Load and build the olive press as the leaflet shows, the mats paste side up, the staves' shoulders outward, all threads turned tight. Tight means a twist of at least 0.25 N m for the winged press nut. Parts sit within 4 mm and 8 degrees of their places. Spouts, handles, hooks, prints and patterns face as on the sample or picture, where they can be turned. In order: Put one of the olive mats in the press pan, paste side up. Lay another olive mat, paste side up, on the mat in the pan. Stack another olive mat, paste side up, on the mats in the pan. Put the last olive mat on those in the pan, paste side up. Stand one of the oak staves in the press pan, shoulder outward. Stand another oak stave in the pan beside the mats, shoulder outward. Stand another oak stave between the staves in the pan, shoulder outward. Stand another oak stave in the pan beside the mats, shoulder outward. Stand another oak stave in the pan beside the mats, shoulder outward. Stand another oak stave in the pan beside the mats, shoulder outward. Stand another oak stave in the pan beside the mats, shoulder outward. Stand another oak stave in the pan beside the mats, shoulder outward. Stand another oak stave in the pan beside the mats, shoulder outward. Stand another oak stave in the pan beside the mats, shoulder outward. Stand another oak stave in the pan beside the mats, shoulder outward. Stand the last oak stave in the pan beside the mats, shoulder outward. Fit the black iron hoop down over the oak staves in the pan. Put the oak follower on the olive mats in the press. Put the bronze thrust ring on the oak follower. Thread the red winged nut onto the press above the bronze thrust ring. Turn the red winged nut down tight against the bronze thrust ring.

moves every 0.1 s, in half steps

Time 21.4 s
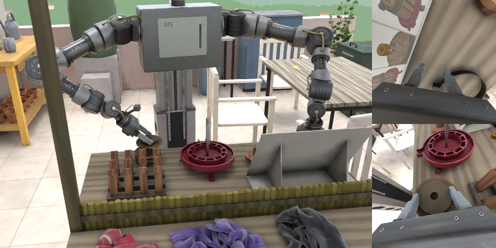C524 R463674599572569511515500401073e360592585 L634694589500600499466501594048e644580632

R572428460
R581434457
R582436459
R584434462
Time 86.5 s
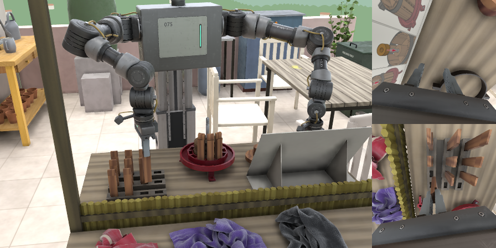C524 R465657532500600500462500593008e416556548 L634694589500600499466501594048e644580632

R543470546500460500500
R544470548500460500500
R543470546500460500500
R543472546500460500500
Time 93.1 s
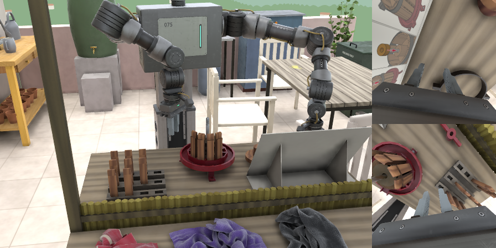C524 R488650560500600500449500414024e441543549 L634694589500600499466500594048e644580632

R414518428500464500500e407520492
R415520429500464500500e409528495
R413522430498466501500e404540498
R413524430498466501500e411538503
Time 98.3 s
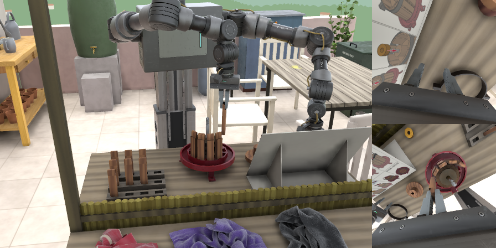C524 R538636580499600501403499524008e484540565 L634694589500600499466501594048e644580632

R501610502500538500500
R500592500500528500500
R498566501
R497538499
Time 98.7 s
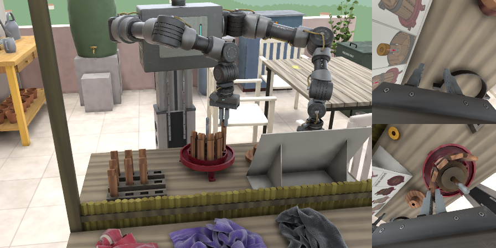C524 R538652580499600501408499540008e486556564 L634694589500600499466501594048e644580632

R498516501499500498500
hold
hold
hold
R500506500
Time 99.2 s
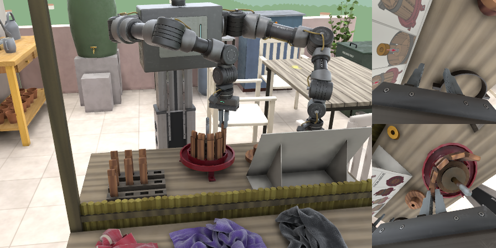C524 R538654580500600500408500540008e486558564 L634694589500600499466501594048e644580632

R501514502498498501500
R501522502
R501526502
R500530500
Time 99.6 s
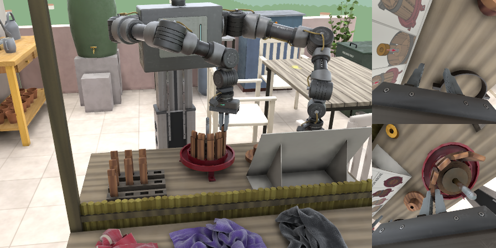C524 R538658581499600500408499539008e487561564 L634694589500600499466501594048e644580632

R500528500499500498516
R499518498
hold
R500500500
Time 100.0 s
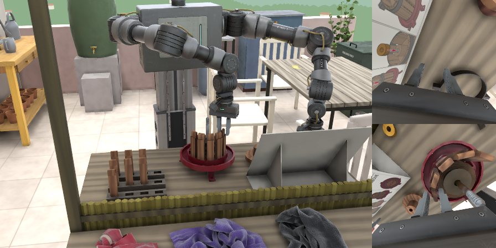C524 R538662580500600499408500539024e488563564 L634694589500600499466500594048e644580632

hold
hold
hold
hold
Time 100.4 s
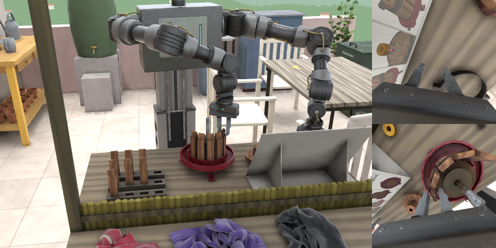C524 R539662581500600499408500539024e488564564 L634694589500600499466501594048e644580632

hold
R498500501
hold
hold
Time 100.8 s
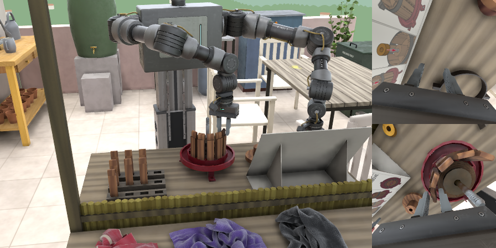C524 R538662581500600499408500539024e488564564 L634694589500600499466501594048e644580632

hold
hold
hold
hold
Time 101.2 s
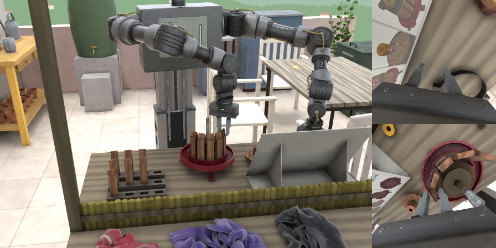C524 R538662581500600499408500539024e488564564 L634694589500600499466501594048e644580632

hold
hold
hold
R500482500
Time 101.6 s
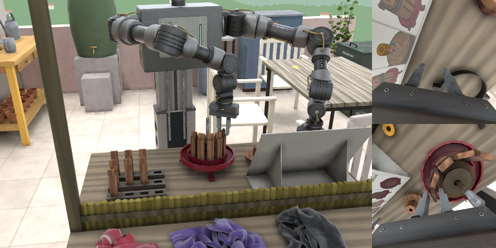C524 R538662581500600499408500539024e488564564 L634694589500600499466501594048e644580632

R497464499500502500500
R484446493500512500500
R463440485501522502500
R434452471503532501500
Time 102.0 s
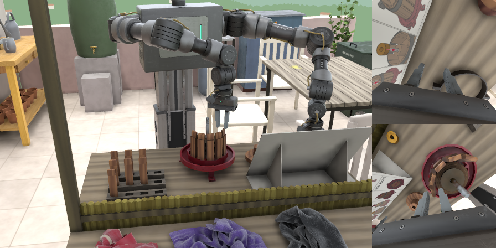C524 R535653579500600499411500546024e483557562 L634694589500600499466501594048e644580632

R410472460502536499500
R396492452500538500500
R390502451500536500500e396500457
R391508453501534502500e395500464
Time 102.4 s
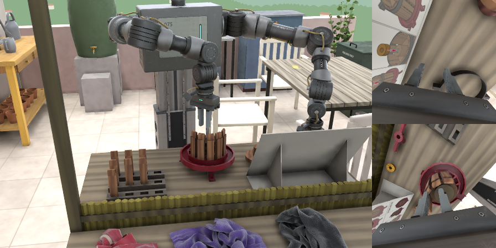C524 R516650570500600500426500567024e464556552 L634694589500600499466500594048e644580632

R394510453501532502500e391504469
R394514453501534502500e387508473
R391516453500534500500e390510483
R391518453500534500500
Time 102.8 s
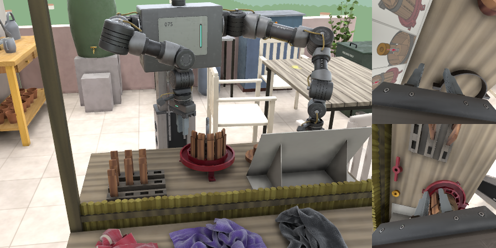C524 R494652561500600500444500583024e441557547 L634694589500600499466501594048e644580632

R394518453500534500500
R396522452500536500500
R397528454500536500500
R400536456500538500500e406520513
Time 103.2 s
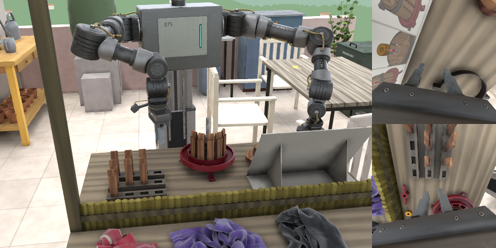C524 R473657551501600500466500594024e418561547 L634694589500600499466501594048e644580632

R408546459501538502500
R435556468500532500500
R463562485500522500500
R487554494
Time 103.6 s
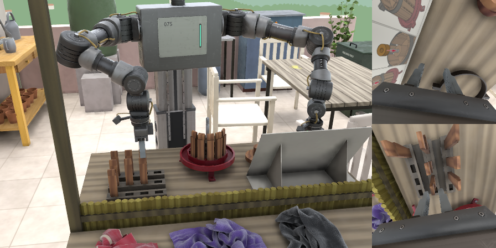C524 R459668545501600501487499599024e406568550 L633694589500600499466501594048e644580632

R496542498
R500524500
R501510502
hold
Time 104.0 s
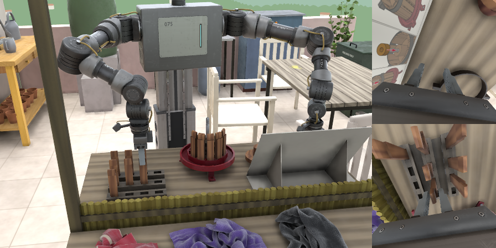C524 R458673545500600501488499599024e407572550 L634694589500600499466500594048e644580632

hold
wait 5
R500498500500500500476
hold
hold
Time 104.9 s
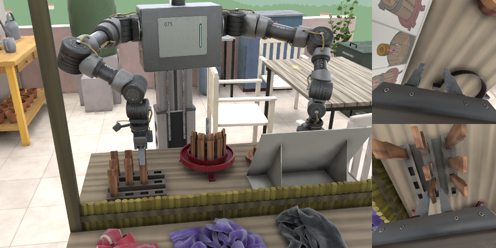C524 R458673545500600501488499599017e407572550 L634694589500600499466501594048e644580632

hold
hold
hold
R500492500
R500478500498502501500
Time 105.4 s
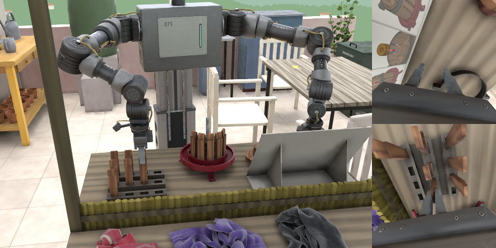C524 R458673545500600501488499599008e407571550 L634694589500600499466501594048e644580632

R501452502
R506422506
R515404514e504430500
R528400528
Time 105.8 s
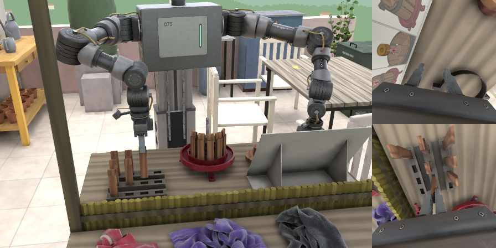C524 R460659546500600499489501599008e406562550 L634694589500600500466500594048e644580632

R540406541
R554416552e552428497
R563428560e571422498
R568438565e579434500
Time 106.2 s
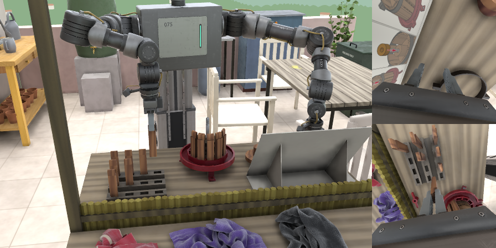C524 R470642556500600499489501599008e415547549 L634694589500600499466501594048e644580632

R570448568e580450502
R572454571
R573458573
R576458574
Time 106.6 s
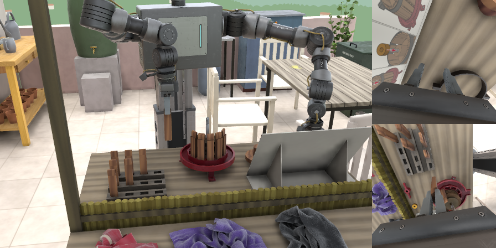C524 R482633568500600499489501599008e433538550 L634694589500600499466500594048e644580632

R577460576
R576460574
R576462574
R576462574e596462541
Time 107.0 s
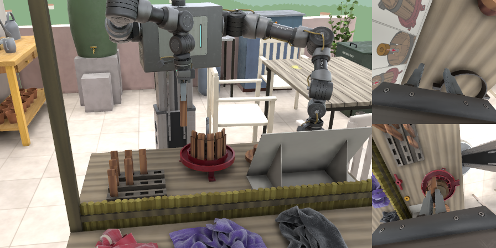C524 R500624585500600499489501599008e452531555 L634694589500600499466500594048e644580632

R576470574
R576482574
R569514566
R556554553
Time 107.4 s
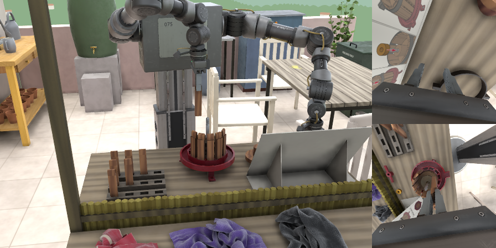C524 R515621599500600500489500599008e471528563 L634694589500600499466501594048e644580632

R537586536
R521604520
R510606508500498500500
R502602503
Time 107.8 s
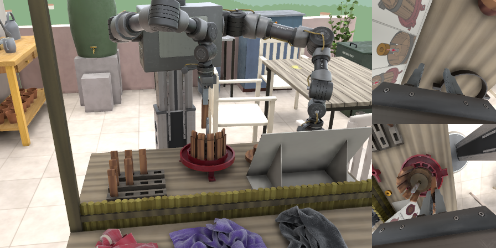C524 R521640604499600500489500599008e484544565 L634694589500600499466501594048e644580632

R499586503
R499560503
R500534500
R497514499
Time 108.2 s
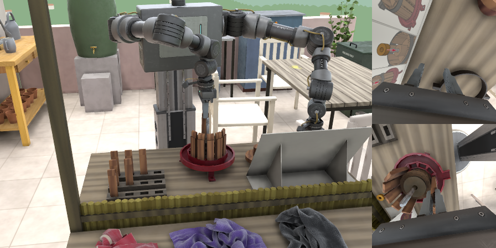C524 R521653605499600500489500599008e487555564 L634694589500600499466501594048e644580632

hold
hold
hold
R499506498502500499500
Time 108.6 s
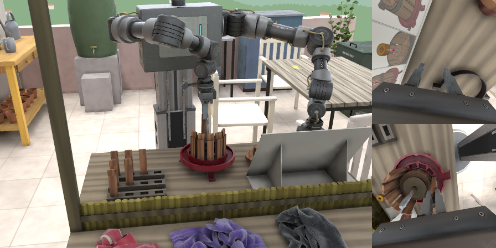C524 R521654605500600500488500599008e487556564 L634694589500600499466501594048e644580632

R498514497
R498522497501500497500
R499526498
R500530500
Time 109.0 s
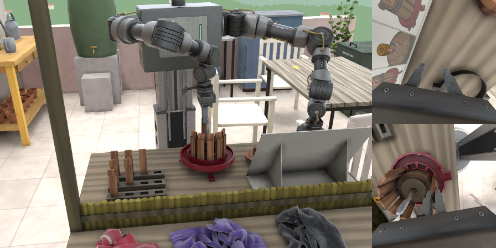C524 R520659604501600501488499599008e486559563 L634694589500600499466501594048e644580632

R500530500500500500516
R500520500
hold
hold
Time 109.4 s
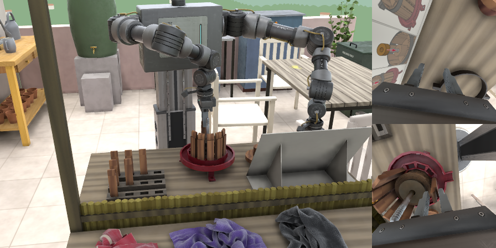C524 R521663604501600501488499599024e486563563 L634694589500600499466500594048e644580632

hold
hold
hold
hold
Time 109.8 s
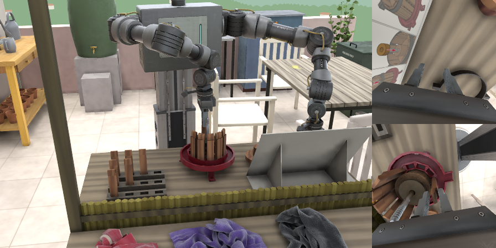C524 R521662604501600501488499599024e486563563 L634694589500600499466501594048e644580632

hold
R498500501
hold
hold
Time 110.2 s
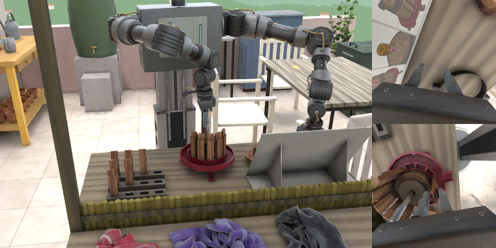C524 R520662604501600501488499599024e486563563 L634694589500600499466501594048e644580632

hold
hold
hold
hold
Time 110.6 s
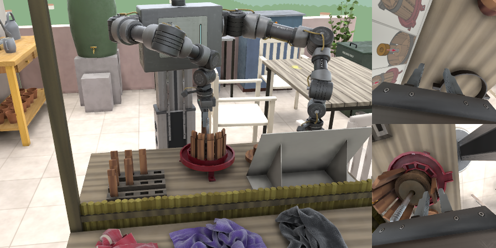C524 R520662604501600501488499599024e486563563 L634694589500600499466501594048e644580632

hold
R500484500
R497464499
R485446490
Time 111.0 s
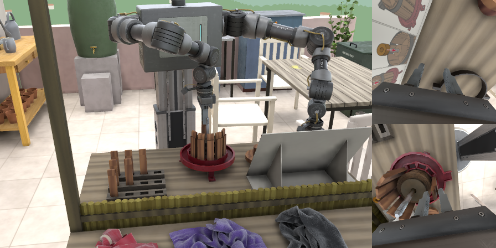C524 R520658604501600501488499599024e486561563 L634694589500600499466500594048e644580632

R466440478
R439456459
R414480444
R400502436
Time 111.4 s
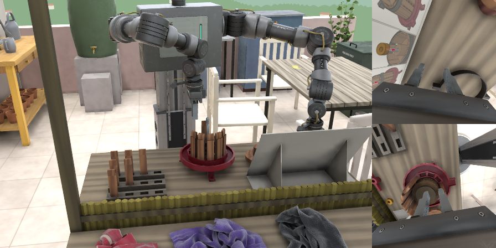C524 R507651595501600500488500599024e473553556 L634694589500600499466501594048e644580632

R399514434e389502456
R403518437
R404520436
R404522438
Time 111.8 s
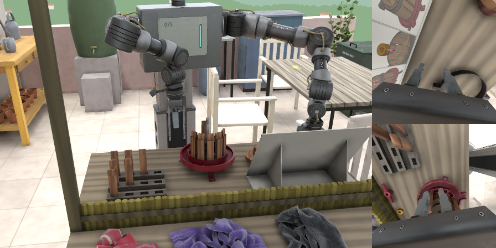C524 R490654584501600501488499599024e449555548 L634694589500600499466500594048e644580632

R401524438499500503500
R403526437
R404528436e381514503
R406532439e383518510
